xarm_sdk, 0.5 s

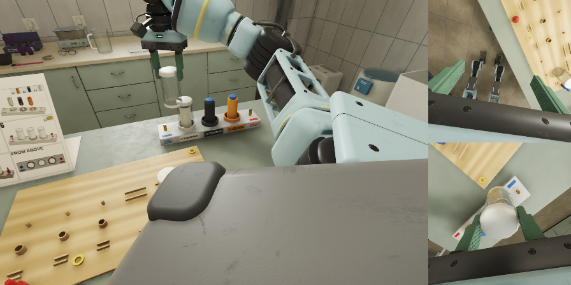R 452 -591 264, -1 0 -100, 99 12 -1, 55. L 431 -34 317, 0 0 -100, 0 -100 0, 110. Base. Head -70 40. Camera 129 -80 502, 26 -72 -64, -94 -34 0
right.set_servo_cartesian([452.3, -590.7, 263.6, -179.4, -0.3, 97.2])
right.set_gripper_position(426)
left.set_servo_cartesian([431.0, -33.9, 317.5, -180.0, 0.0, 0.0])
left.set_gripper_position(850)
base.move(0.0, 0.0, 0.0)
head.move(-70.0, 39.8)

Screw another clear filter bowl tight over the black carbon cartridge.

right.set_servo_cartesian([413.2, -650.5, 275.6, -179.4, -0.4, 117.4])
right.set_gripper_position(353)
left.set_servo_cartesian([430.8, -33.9, 317.7, -180.0, 0.0, 0.0])
base.move(-0.1, 0.2, 0.0)
head.move(-69.9, 39.9)
